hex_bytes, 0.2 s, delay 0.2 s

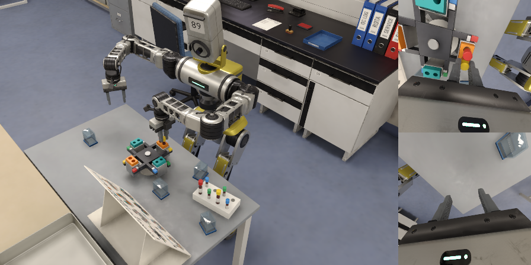R -393 1029 1467, 0 100 0, -95 0 -30, 62. L -144 1065 1231, 0 100 0, 73 0 68, 18. Base. Camera 1202, 1 64 77, 100 -2 0

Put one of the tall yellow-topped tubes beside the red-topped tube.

8008008008008008006F8800800800800800800BA9800800800
